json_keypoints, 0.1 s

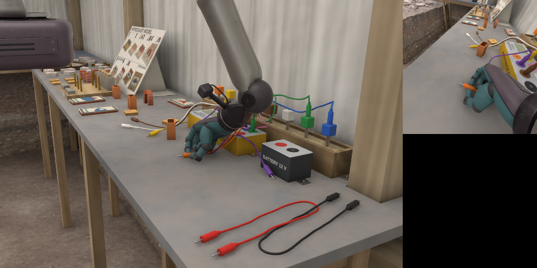R 410 -11 -3, -47 6 -88, 10 99 1, 2, tips 18 34 106, 19 59 108, 6 43 74, -10 40 66, -21 39 60. Base. Camera 28 -824 352, 43 85 -31, 89 -45 1
{"arm": {"points": [466.7, -18.2, 102.5, 409.1, -22.4, -3.3, 411.3, -0.5, -3.1], "thumb": [17.9, 34.1, 106.4], "index": [18.5, 58.8, 107.9], "middle": [6.5, 43.5, 73.9], "ring": [-9.8, 39.9, 66.0], "little": [-21.3, 38.9, 59.5]}, "base": [0.0, 0.0, 0.000]}

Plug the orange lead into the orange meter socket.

{"arm": {"points": [466.4, -17.5, 98.7, 407.4, -22.6, -6.3, 409.6, -0.5, -6.3], "thumb": [17.9, 32.1, 106.4], "index": [18.5, 57.8, 107.9], "middle": [6.0, 43.5, 74.2], "ring": [-9.8, 40.4, 66.0], "little": [-20.8, 39.7, 59.7]}, "base": [-0.1, 0.1, 0.000]}
